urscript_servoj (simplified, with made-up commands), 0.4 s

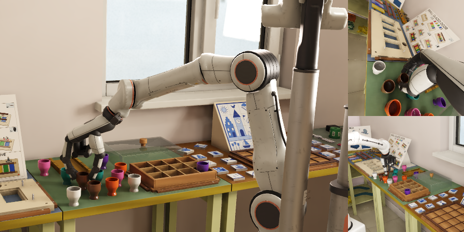R joints -7 9 103 17 41 -55, 654 154 841, 3 1 -100, 84 55 3, 33, tips 21 36 177, 34 91 178, 9 90 178, -14 57 94, -30 55 84. Torso joints 281. Base. Camera -564 1143 1382, 64 -74 -22, -75 -66 4
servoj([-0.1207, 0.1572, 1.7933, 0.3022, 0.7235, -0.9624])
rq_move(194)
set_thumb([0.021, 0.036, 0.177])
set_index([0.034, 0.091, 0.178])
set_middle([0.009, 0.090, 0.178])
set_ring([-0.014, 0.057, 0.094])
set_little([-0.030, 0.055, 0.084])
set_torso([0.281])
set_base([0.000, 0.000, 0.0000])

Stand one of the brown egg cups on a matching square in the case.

servoj([-0.0173, 0.0423, 1.8256, 0.2680, 0.8522, -1.0339])
rq_move(225)
set_thumb([0.022, 0.051, 0.174])
set_index([0.033, 0.084, 0.176])
set_middle([0.009, 0.085, 0.176])
set_ring([-0.014, 0.057, 0.087])
set_little([-0.029, 0.057, 0.078])
